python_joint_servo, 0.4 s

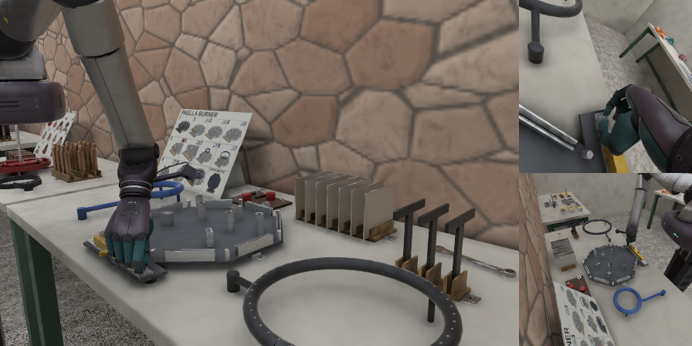R joints 68 83 28 116 56 -70 -4, 254 -269 844, 0 0 -100, -38 -92 0, 2, tips 19 33 106, 19 58 108, 7 43 70, -10 40 63, -21 39 57. Torso joints 887. Base. Camera 157 -1024 1189, 41 89 -22, 91 -42 -2
arm.servo_j([1.190, 1.442, 0.492, 2.027, 0.970, -1.215, -0.075])
arm.gripper.move(0.002)
arm.move_thumb(0.019, 0.033, 0.106)
arm.move_index(0.019, 0.058, 0.108)
arm.move_middle(0.007, 0.043, 0.070)
arm.move_ring(-0.010, 0.040, 0.063)
arm.move_little(-0.021, 0.039, 0.057)
torso.move(0.887)
base.move(0.000, 0.000, 0.000)

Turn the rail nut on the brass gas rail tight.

arm.servo_j([1.301, 1.544, 0.724, 1.735, 1.588, -1.366, 0.179])
arm.gripper.move(0.000)
arm.move_thumb(0.019, 0.044, 0.101)
arm.move_index(0.021, 0.046, 0.101)
arm.move_middle(0.007, 0.043, 0.065)
arm.move_ring(-0.010, 0.040, 0.058)
arm.move_little(-0.021, 0.039, 0.053)
